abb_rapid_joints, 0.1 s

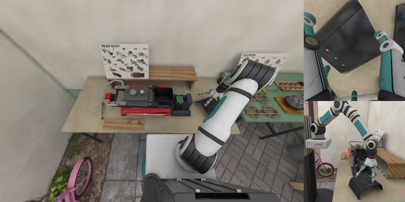R joints 38 50 88 0 42 -59, 531 -364 111, 0 0 -100, 93 37 0, 158, tips 0 -119 127, 82 -26 147, 68 94 130, -69 95 129, -78 -27 149. Torso joints 713. Base. Head 0 57. Camera 13 184 906, 54 0 -84, 0 -100 0
MoveAbsJ [37.7,49.8,88.2,0.2,42.1,-59.5], vmax, fine, tool0;
g_MoveTo 158.1;
Set_thumb [0.0,-118.6,127.0];
Set_index [81.8,-26.2,146.9];
Set_middle [68.2,94.3,129.9];
Set_ring [-68.8,94.7,129.5];
Set_little [-78.1,-27.3,148.5];
Set_torso [713.2];
Set_base [0.0,0.0,0.0];
Set_head [0.1,57.0];

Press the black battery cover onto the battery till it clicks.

MoveAbsJ [37.7,50.3,88.2,0.2,41.5,-59.4], vmax, fine, tool0;
Set_thumb [0.0,-118.2,127.1];
Set_index [81.8,-26.6,147.2];
Set_middle [68.3,94.9,129.1];
Set_ring [-69.3,95.3,128.8];
Set_little [-78.1,-26.9,149.0];
Set_base [0.1,0.2,0.0];
